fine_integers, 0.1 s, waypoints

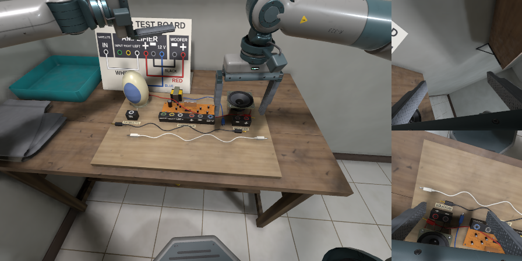R 499 -154 942, 0 0 -100, 0 100 0, 128. L 713 41 1161, 38 -92 -2, -26 -13 96, 128. Camera 133 -3 1289, 65 -3 -76, -5 -100 0
49896,-15420,94231,-5,-31399,15,12800,71286,4062,116129,16127,796,5332,12800

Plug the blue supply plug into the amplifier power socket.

49882,-15460,94302,-2,-31404,3,12800,66147,1305,112129,16998,-6428,6454,12800
